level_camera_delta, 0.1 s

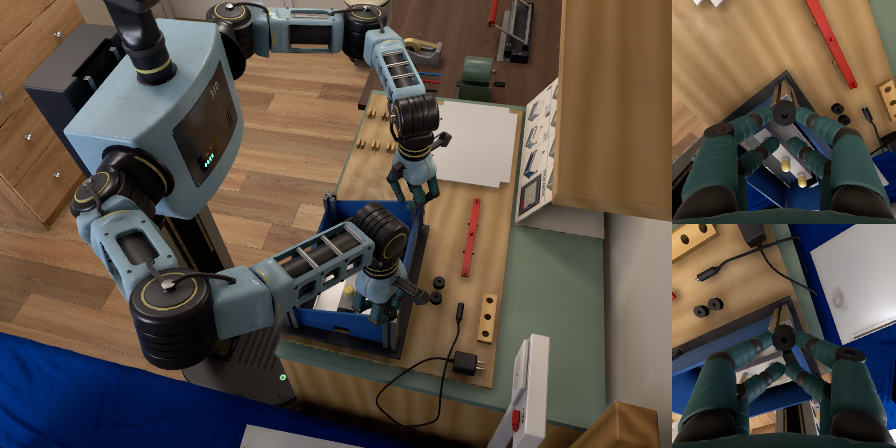R 8 833 447, 0 100 0, -63 0 -78, 18, tips 18 -17 130, 19 17 130, -19 7 127, -19 -7 127. L 85 831 694, 0 100 0, 60 0 -80, 19, tips 19 18 131, 19 -18 131, -19 -13 129, -19 12 129. Base. Camera 1793, -7 79 61, 100 9 0

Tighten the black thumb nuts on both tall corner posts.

R509500506500570500485t501510497i500485495m500497499r500502499 L497501510500571500485t500496498i500506498m500500500r500501500 B500500500
